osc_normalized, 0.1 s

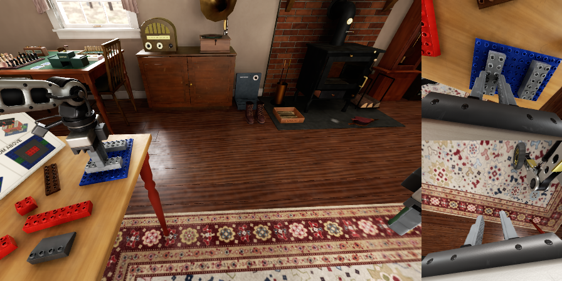R 181 -446 64, 0 0 -100, -20 98 0, 33. L 569 184 46, 0 0 -100, 100 -4 0, 25. Base. Camera 123 -24 408, 76 -22 -62, -28 -96 0

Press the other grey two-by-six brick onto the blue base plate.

[0.000, 0.000, 0.000, 0.000, 0.000, 0.000, 0.41, 0.002, -0.001, -0.008, -0.002, -0.007, 0.009, 0.72, 0.000, 0.000, 0.000]
